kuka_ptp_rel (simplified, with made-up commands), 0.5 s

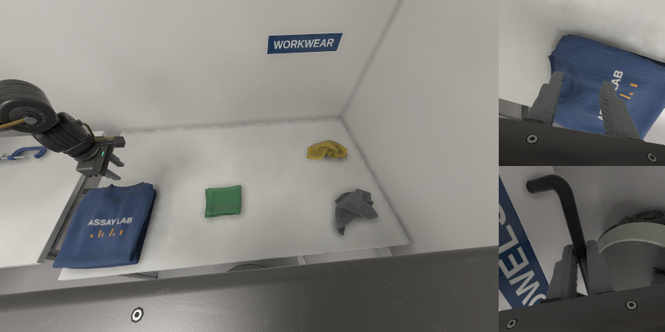R joints -27 31 -109 33 72 -15 4, -69 -434 653, 57 1 -82, -82 -1 -57, 12. L joints 107 56 -123 110 -65 -3 52, 496 406 1061, 14 0 -99, -99 -1 -14, 40. Torso joints 886. Base. Head -5 55. Camera 122 -6 1571, 57 -5 -82, -9 -100 0

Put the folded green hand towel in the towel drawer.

R: PTP_REL {A1 0.12, A2 0.18, A3 -0.04, A4 0.37, A5 -0.07, A6 -0.04, A7 -0.19}
R: GRIP(33.8)
